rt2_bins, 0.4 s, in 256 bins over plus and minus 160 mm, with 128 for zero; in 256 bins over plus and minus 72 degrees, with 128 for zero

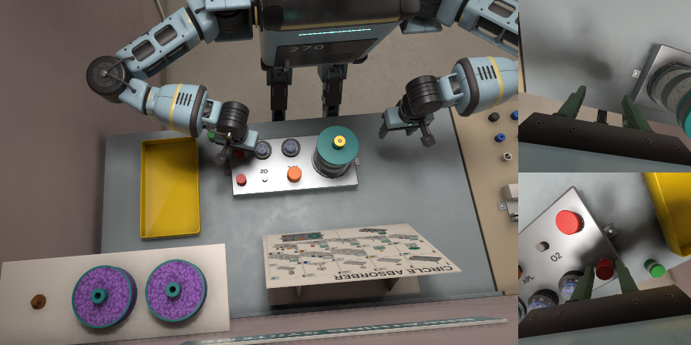R 321 -259 67, 0 0 -100, -33 -94 0, 39. L 328 181 131, 0 0 -100, 4 -100 0, 65. Base. Camera 736 -205 1133, -31 0 -95, 7 100 -2

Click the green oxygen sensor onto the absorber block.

0 127 127 144 128 128 128 166 128 128 128 128 128 128 103 128 128 128
